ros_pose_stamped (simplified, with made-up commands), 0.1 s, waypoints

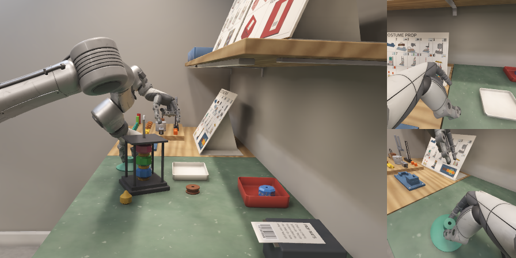R 586 69 37, -4 42 -90, 100 9 0, 16, tips 14 25 134, 17 68 136, 7 47 78, -10 44 70. L 755 151 161, 7 -53 -84, -99 -12 0, 40, tips 12 -12 134, 16 -89 135, 7 -47 80, -11 -43 71. Base. Camera 352 -1077 360, 38 91 -18, 93 -38 3
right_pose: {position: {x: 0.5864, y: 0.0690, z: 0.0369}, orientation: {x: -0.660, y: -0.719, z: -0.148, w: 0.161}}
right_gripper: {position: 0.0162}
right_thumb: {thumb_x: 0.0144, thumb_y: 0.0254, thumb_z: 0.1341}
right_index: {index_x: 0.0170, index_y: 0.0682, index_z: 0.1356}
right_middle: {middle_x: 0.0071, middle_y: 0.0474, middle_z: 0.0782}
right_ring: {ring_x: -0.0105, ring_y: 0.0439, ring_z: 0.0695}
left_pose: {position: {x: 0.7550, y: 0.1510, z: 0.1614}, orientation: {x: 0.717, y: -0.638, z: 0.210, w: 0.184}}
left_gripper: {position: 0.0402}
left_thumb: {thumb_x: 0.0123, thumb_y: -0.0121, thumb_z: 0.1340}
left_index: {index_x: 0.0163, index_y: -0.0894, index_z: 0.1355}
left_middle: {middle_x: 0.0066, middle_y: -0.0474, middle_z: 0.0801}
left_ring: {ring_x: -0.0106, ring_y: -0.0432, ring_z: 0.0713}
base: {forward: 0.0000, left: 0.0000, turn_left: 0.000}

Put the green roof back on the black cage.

right_pose: {position: {x: 0.5867, y: 0.0701, z: 0.0499}, orientation: {x: -0.663, y: -0.718, z: -0.144, w: 0.158}}
right_gripper: {position: 0.0012}
right_thumb: {thumb_x: 0.0154, thumb_y: 0.0444, thumb_z: 0.1291}
right_index: {index_x: 0.0190, index_y: 0.0502, index_z: 0.1296}
right_middle: {middle_x: 0.0071, middle_y: 0.0472, middle_z: 0.0760}
right_ring: {ring_x: -0.0105, ring_y: 0.0439, ring_z: 0.0665}
left_pose: {position: {x: 0.7548, y: 0.1515, z: 0.1615}, orientation: {x: 0.717, y: -0.638, z: 0.210, w: 0.184}}
left_gripper: {position: 0.0399}
left_thumb: {thumb_x: 0.0128, thumb_y: -0.0125, thumb_z: 0.1341}
left_index: {index_x: 0.0168, index_y: -0.0897, index_z: 0.1355}
left_middle: {middle_x: 0.0066, middle_y: -0.0474, middle_z: 0.0802}
left_ring: {ring_x: -0.0106, ring_y: -0.0434, ring_z: 0.0705}
base: {forward: 0.0002, left: -0.0002, turn_left: 0.000}
